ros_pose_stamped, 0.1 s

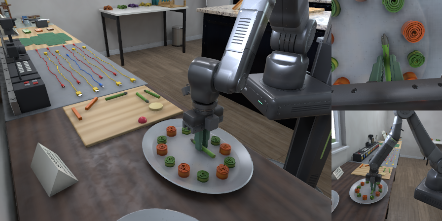R 449 239 21, 0 0 -100, -91 -42 0, 12. Camera 631 793 461, -12 -87 -49, -99 15 -2
pose: {position: {x: 0.4490, y: 0.2387, z: 0.0212}, orientation: {x: 0.844, y: -0.537, z: 0.000, w: 0.002}}
gripper: {position: 0.0117}

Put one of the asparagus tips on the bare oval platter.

pose: {position: {x: 0.4490, y: 0.2387, z: 0.0213}, orientation: {x: 0.844, y: -0.536, z: 0.000, w: 0.002}}
gripper: {position: 0.0237}
